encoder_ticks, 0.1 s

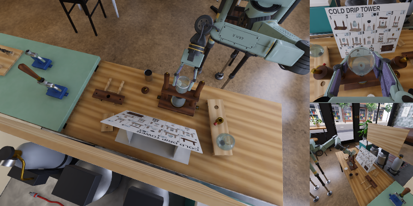R joints -27 110 76 126 112 94 -94, 678 -255 252, 72 -7 -69, -11 -99 -1, 58. Torso joints 583. Base. Camera 1033 -248 843, -36 -15 -92, -32 95 -3
1741,3294,2908,3483,3325,3118,983,58,583,0,0,2048

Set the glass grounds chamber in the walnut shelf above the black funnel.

1765,3291,2941,3511,3339,3144,911,49,583,0,0,2048
